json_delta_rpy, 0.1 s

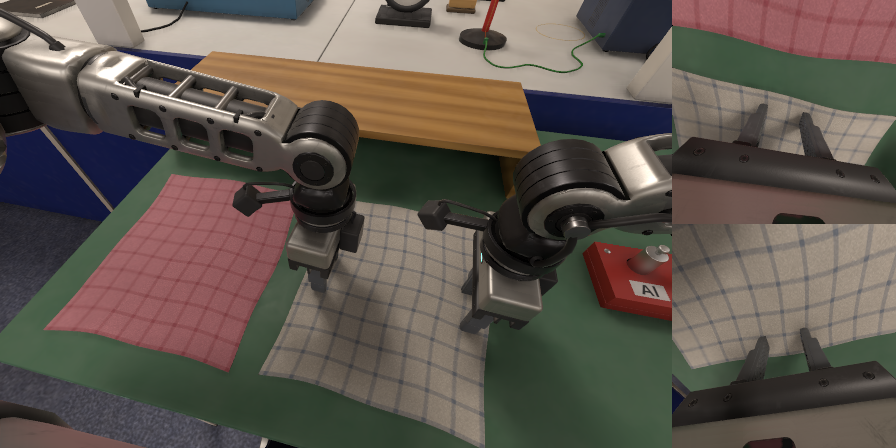R 316 -127 14, 0 0 -100, 99 -11 0, 43. L 338 71 13, 0 1 -100, 99 -12 0, 44. Base. Head 11 51. Camera 114 14 391, 62 12 -77, 18 -98 0

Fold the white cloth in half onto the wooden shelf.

{"right": {"position": {"x": 0.4, "y": 0.4, "z": -0.2}, "grip": 0.30}, "left": {"position": {"x": -0.6, "y": 0.2, "z": -0.2}, "grip": 0.31}}
